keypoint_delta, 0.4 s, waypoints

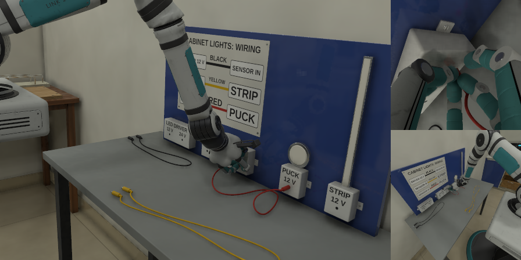R 151 436 1125, 45 64 62, -76 64 -12, 2, tips 0 -9 144, 27 -9 146, 7 6 144, -6 5 143, -28 -11 146. Base. Camera 1301, 2 29 96, 100 -5 0

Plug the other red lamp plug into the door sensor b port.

R501496497519481507474520498t500487503i494502500m508515503r492515505l510506500 B500500500
